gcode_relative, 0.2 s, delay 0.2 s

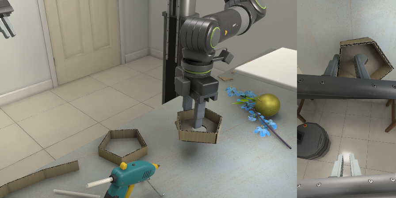R 599 -235 155, -13 55 -82, 97 23 0, 15. L 476 522 71, 0 0 -100, 34 94 0, 35. Camera 966 861 445, -62 -62 -48, -71 71 0

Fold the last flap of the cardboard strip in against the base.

T1 G91 G1 X0.0 Y0.3 Z0.1
T2 G91 G1 X-3.8 Y10.7 Z-13.6 A-0.2 B0.2 C6.0 S32.6
